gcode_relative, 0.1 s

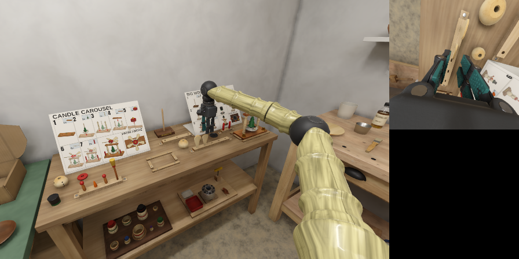R 844 -562 945, 1 -2 -100, 100 -3 1, 26. Base. Head -31 28. Camera 129 -48 1416, 76 -45 -48, -51 -86 0

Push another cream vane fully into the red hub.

G91 G1 X0.7 Y0.3 Z0.1 A0.5 B0.2 C0.0 S26.0
